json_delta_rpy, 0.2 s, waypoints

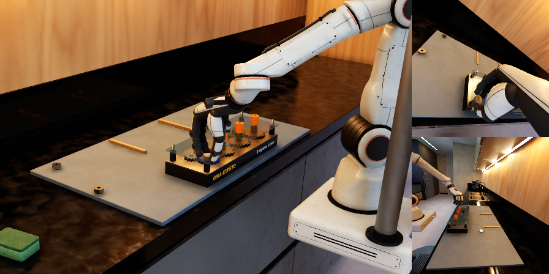R 438 191 112, 3 -4 -100, 92 -39 4, 25, tips 21 43 176, 34 90 178, 9 89 178, -14 57 94, -31 55 85. Base. Camera -362 1471 736, 50 -79 -36, -83 -55 5

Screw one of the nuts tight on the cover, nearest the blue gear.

{"arm": {"position": {"x": -1.5, "y": -1.1, "z": 1.5}, "rotation": {"roll": 0.6, "pitch": -0.7, "yaw": 19.9}, "grip": 0.14, "thumb": {"thumb_x": 0.0, "thumb_y": 3.9, "thumb_z": 0.0}, "index": {"index_x": 0.0, "index_y": -4.9, "index_z": 0.0}, "middle": {"middle_x": -0.1, "middle_y": -4.9, "middle_z": 0.0}, "ring": {"ring_x": 0.0, "ring_y": 0.2, "ring_z": -0.7}, "little": {"little_x": 0.2, "little_y": 0.0, "little_z": 0.1}}, "base": {"forward": 0.4, "left": 0.7, "turn_left": 0.0}}
